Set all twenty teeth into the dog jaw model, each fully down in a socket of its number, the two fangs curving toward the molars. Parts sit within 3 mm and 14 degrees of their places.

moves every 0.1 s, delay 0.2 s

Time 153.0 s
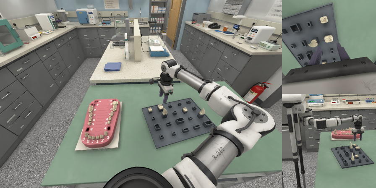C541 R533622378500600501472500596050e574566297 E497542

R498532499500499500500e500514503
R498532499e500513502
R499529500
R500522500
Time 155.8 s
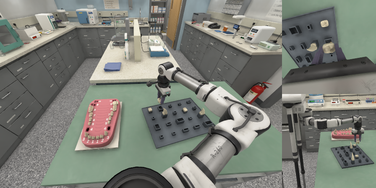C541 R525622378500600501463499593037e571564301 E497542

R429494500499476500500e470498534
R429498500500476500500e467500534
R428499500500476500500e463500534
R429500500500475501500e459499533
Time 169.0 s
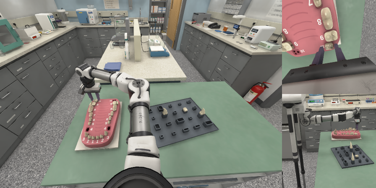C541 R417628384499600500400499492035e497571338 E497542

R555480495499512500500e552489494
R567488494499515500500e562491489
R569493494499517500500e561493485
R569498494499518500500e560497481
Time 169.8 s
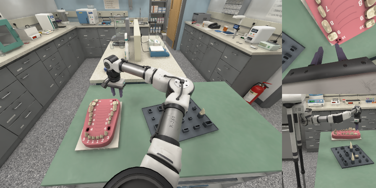C541 R462619381499600501404499528040e535565330 E497542

R569500494499518499500e543498467
R569500494500518499500e540500466
R569500494500518500500e537500464
R570500494500518500500e533499464
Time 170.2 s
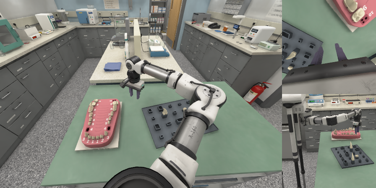C541 R494619379500600501416499554040e559564314 E497542

R570500494499518500500e529501465
R569500494499518500500e525502467
R569500494500518500500e522502468
R569501494500518499500e519499468
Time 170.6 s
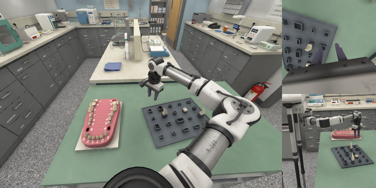C541 R522619377499600501433499574040e572565300 E497542

R569501494500518499500e515500473
R569504495500518499500e513503475
R568509495500518500500e511506479
R563519495500516500500e509510483
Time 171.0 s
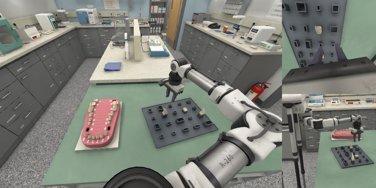C541 R551619375500600501453499589040e579566288 E497542

R554528495500513500500e507515488
R535533497500507499500e504516494
R518532499500503499500
R504524500
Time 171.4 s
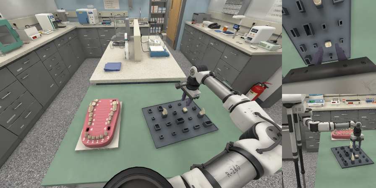C541 R573629374499600501471499596040e582571282 E497542

R501515500
R499508500
hold
hold
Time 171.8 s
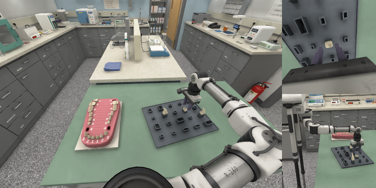C541 R574636373500600501471499596040e582574282 E497542

hold
R501507500500501500500
R501515500
R500517500
R500513500
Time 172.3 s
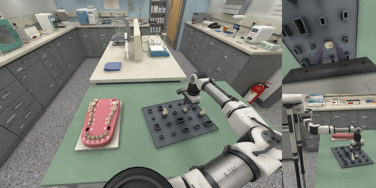C541 R574637374500600501471499596040e582575282 E497542

R500507500500500499500
hold
hold
R500499500500500500460
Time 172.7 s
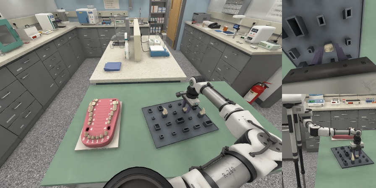C541 R574642374500600501472500596040e582578283 E497542

hold
R500500500
hold
hold
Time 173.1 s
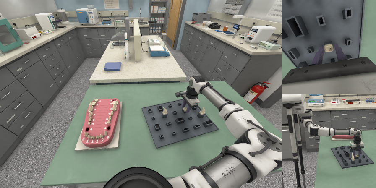C541 R574642374501600501472500596028e582578283 E497542

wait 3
R500490500e500491499
R500479500
R497463500500501500500
R491456501500504500500
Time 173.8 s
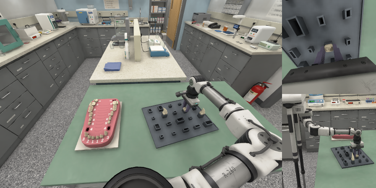C541 R574639374501600501472499596027e582576282 E497542

R475455504500511500500e496476504
R457464505500519501500e493476511
R442476507499524501500e490481517
R436486508500527501500e488487522
